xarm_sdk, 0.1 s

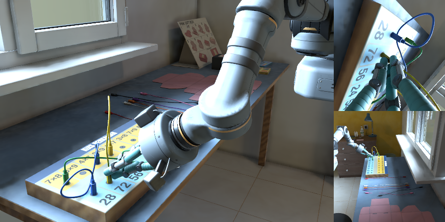R 441 564 73, 80 0 -60, 22 93 29, 7. Camera 57 1030 430, 45 -82 -35, -88 -48 0
arm.set_servo_cartesian([441.4, 563.7, 73.5, 154.7, 48.1, 147.4])
arm.set_gripper_position(45)

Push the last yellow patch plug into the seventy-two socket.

arm.set_servo_cartesian([441.9, 562.9, 73.0, 155.5, 47.2, 148.0])
arm.set_gripper_position(160)
